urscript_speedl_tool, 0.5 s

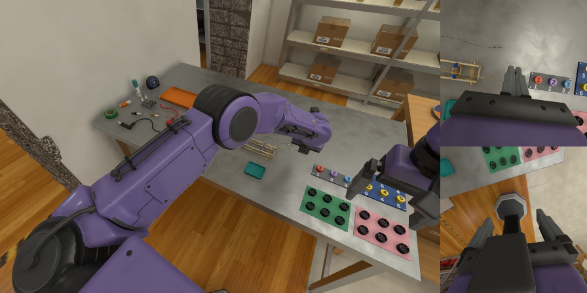R 300 346 167, 0 100 0, 84 0 -55, 94. L 316 556 503, 26 85 46, 87 0 -49, 4. Camera 652, 0 74 67, 100 0 0

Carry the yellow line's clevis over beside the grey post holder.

speedl(in_tool([0.000, 0.000, 0.000, 0.00, 0.00, 0.00]), a=5) # right
rq_move(0) # right
speedl(in_tool([0.001, 0.012, 0.000, 0.00, 0.00, 0.00]), a=5) # left
rq_move(255) # left
